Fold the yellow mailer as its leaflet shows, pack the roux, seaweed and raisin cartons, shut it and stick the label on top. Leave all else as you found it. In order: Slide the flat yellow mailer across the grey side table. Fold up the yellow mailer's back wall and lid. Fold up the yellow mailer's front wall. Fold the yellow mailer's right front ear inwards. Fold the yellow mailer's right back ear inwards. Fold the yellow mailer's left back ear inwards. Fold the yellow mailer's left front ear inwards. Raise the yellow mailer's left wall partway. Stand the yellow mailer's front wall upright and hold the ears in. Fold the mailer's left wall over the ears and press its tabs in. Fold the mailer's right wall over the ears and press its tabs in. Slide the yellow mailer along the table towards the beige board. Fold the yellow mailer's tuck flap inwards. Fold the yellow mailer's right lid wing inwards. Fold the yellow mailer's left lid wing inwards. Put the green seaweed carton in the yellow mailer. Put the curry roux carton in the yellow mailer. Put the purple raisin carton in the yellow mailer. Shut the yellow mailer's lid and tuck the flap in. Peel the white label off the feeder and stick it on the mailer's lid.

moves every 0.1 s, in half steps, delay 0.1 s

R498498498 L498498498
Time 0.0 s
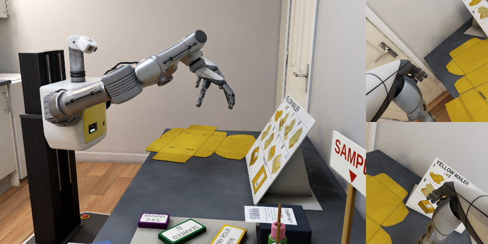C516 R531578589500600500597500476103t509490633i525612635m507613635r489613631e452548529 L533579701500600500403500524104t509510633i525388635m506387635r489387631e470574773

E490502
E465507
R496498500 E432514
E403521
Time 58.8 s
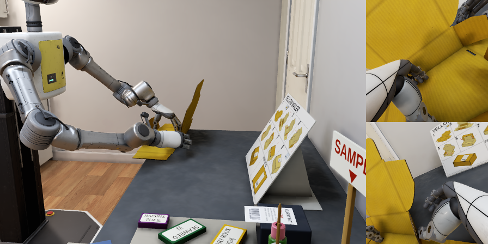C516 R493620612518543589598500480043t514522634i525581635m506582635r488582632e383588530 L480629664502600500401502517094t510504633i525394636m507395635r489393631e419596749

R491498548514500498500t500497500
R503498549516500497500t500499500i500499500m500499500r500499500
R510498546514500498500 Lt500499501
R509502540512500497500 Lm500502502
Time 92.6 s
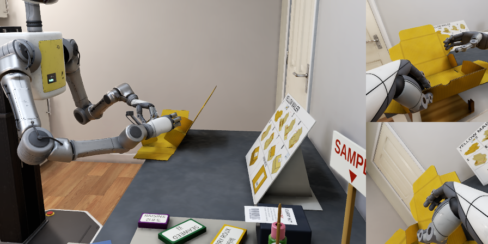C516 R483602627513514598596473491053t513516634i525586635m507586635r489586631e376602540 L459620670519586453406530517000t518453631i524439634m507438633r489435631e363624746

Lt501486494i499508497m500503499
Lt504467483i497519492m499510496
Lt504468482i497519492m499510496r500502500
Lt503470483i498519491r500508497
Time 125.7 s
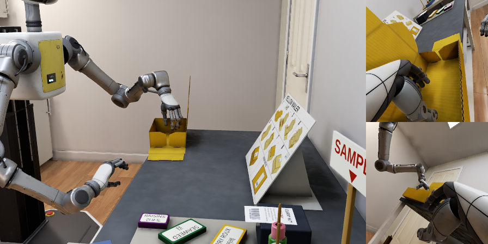C516 R436650589548544576524410537048t513518634i524583636m506583635r489583631e337606533 L484615662501600499444501583059t513486634i525411635m506411635r489411632e418599744

L485454507492480506500t501496500i500505500m500505500r500505500
L479474507487472506500t500499500i500501500m501500500r500505500e481522491
L476490506485468507500t501487499i499508500m500503500
R498498501 L476496506486468508500t500499500i500501500m500502500
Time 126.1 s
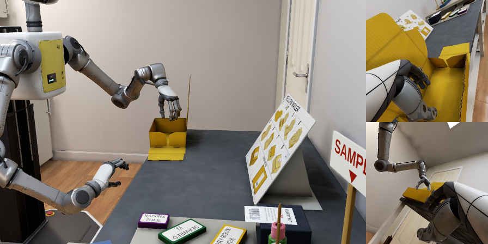C516 R436650589548544576524410537048t513518634i524583636m506583635r489583631e337606533 L481608663497599490429505570050t513481634i525416635m507415635r489417632e415602743

L476498506486468508500t500498500i500504500m500505500r500502499
L475498507485466507500t500495500i500503500m500502500r500504499
L475498507485466507500t501481497i499511499m500504499
L475498507486468508500t500501500i500500501m500501500r500501500
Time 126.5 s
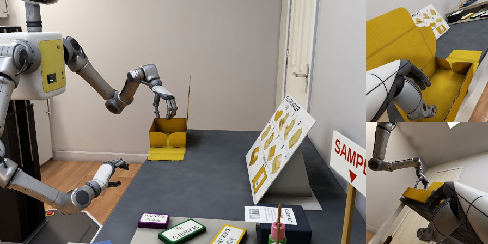C516 R436650589548544576524410537048t513518634i524583636m506583635r489583631e337606533 L476608663495597478413507550035t515472633i524422635m506419635r489421631e407609741

L475498507486468508500t499503501i500501501m500504501r500502500
L475500507485466507500t499500500i500501500m500501500r500504500
L474500505485466507500t500502500i500501499r499500500
L474498505488468508500t500499500i500503500m500502500r500502500
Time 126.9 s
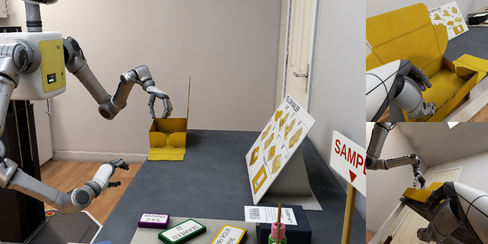C516 R436650589548544576524410537048t513518634i524583636m506583635r489583631e337606533 L470608664497594466403506525032t515472633i524425635m506422635r489424631e398616736

L476502506488470508500t500500501i501502501m500504501r500503500
L478510505490474507500i500503500
L484520503493480503500t501496500i500504500m500505500r500504500
L490532502496488502500t500493499i500506499m500503499r500505500
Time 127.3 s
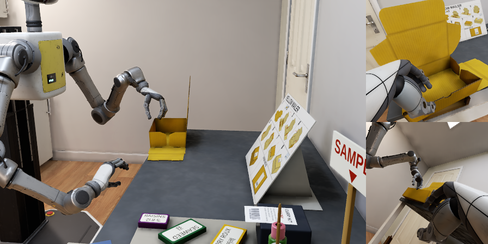C516 R436650589548544576524410537048t513518634i524583636m506583635r489583631e337606533 L466609665500591459400503505029t515472634i525427635m506426636r489427631e389621731

L496544502t502482495i499512497m500506498r500505500
L499550503498500501500t500500501i500501500m500502500r500500501
L499536503t499503501i500498501r500501500
Lt500491497i500505499m500503499r500501500
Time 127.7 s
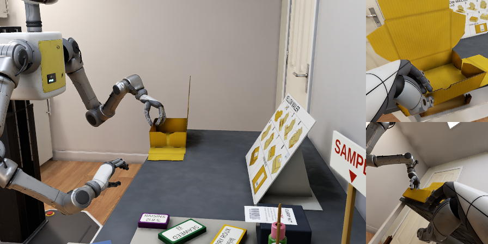C516 R436650589548544576524410537048t513518634i524583636m506583635r489583631e337606533 L466618665500590457400502504015t516463633i524434634m506430635r489430631e384623732

L499500503t503471488i498517494m500509497
R498498501 Lt500501501i500500501m500501501r500502500
Li501494502m500499502r500503500
Lt499499500i500503499m500499500r500505500
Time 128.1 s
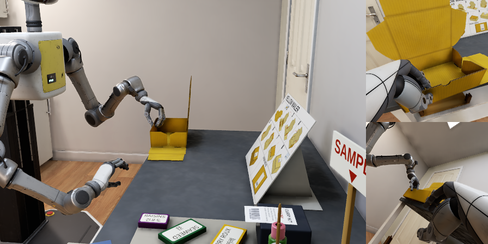C516 R436650589548544576524410537048t513518634i524583636m506583635r489583631e337606533 L466619665500590457400502504010t517460633i524435635m506433635r489432631e382623732

Lt499505501i500499500m500501500r500501500
Lt500502501r499500500
Lt499504502i501499502m500503501r500501500
Lt500495499i500502500m500501500
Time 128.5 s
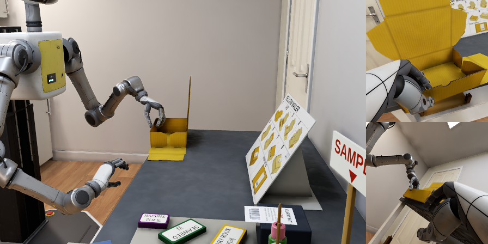C516 R436650589548544576524410537048t513518634i524583636m506583635r489583631e337606533 L466619665500590457400502504013t516463634i525435635m506434635r488434631e382623732

Lt500500501i500499500r501500500
Lt500497499i500502499m500501499r500502500
Lt501488496i499508498m500504499r500503500
Lt500499500i500501500m500501500r500502500
